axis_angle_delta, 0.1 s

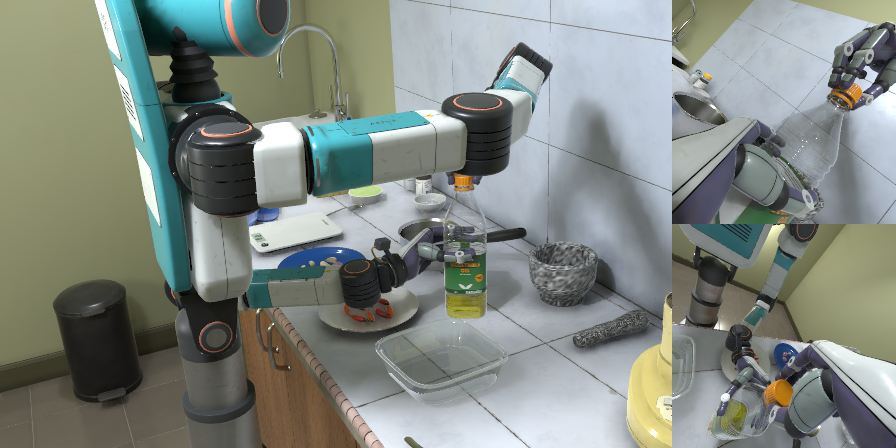R 514 68 276, -1 1 -100, -73 68 1, 28, tips 15 25 122, 24 67 123, 6 69 123, -8 29 64, -17 31 56. L 519 67 136, 85 -53 -4, -52 -83 -22, 68, tips 27 -6 125, 21 -92 122, 4 -85 124, -18 -80 123, -30 -102 98. Camera -177 -1158 756, 31 88 -37, 93 -37 -9

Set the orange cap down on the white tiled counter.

right position: 0.0 -0.1 0.5; rotation: -0.13 -0.17 0.98 2.7; gripper: 1.4; thumb: 0.2 2.7 -1.0; index: -0.2 -1.5 -0.4; middle: 0.0 -1.5 -0.5; ring: 0.0 0.0 -0.1; little: 0.0 0.0 0.0
left position: 0.0 0.0 -0.1; rotation: -0.03 0.99 0.16 0.2; gripper: 5.3; thumb: -0.6 -6.1 -2.0; index: 0.1 2.0 0.1; middle: 0.0 2.3 -0.5; ring: 0.4 2.4 -0.4; little: 0.1 0.0 0.0
